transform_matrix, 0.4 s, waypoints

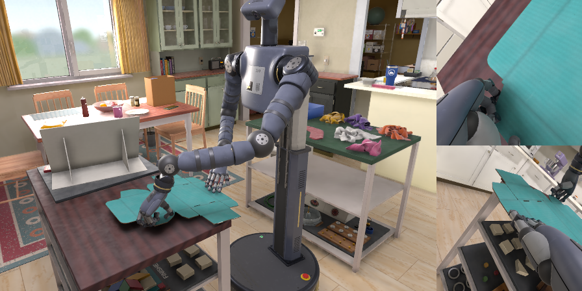R 290 -11 772, 17 19 -97, 64 72 26, 28, tips 56 104 74, 27 141 100, 5 154 102, -18 145 96, -39 121 88. L 656 208 846, -26 2 -97, -96 10 26, 30, tips 16 -16 107, 16 -78 108, 6 -43 74, -10 -40 66, -21 -39 60. Base. Camera 901 1135 1468, -44 -83 -34, -88 47 -2
right matrix: -0.750 0.638 0.173 0.290 0.661 0.725 0.194 -0.011 -0.002 0.260 -0.966 0.772; gripper: 0.028; thumb: 0.056 0.104 0.074; index: 0.027 0.141 0.100; middle: 0.005 0.154 0.102; ring: -0.018 0.145 0.096; little: -0.039 0.121 0.088
left matrix: -0.107 -0.961 -0.255 0.656 -0.994 0.104 0.025 0.208 0.003 0.256 -0.967 0.846; gripper: 0.030; thumb: 0.016 -0.016 0.107; index: 0.016 -0.078 0.108; middle: 0.006 -0.043 0.074; ring: -0.010 -0.040 0.066; little: -0.021 -0.039 0.060
base: 0.000 0.000 0.000

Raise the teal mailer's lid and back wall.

right matrix: -0.750 0.639 0.171 0.292 0.662 0.725 0.192 -0.010 -0.001 0.257 -0.966 0.776; index: 0.027 0.144 0.097; middle: 0.004 0.152 0.104; ring: -0.018 0.144 0.097; little: -0.040 0.123 0.085
left matrix: -0.108 -0.960 -0.258 0.656 -0.994 0.105 0.023 0.207 0.005 0.259 -0.966 0.845; index: 0.016 -0.077 0.108
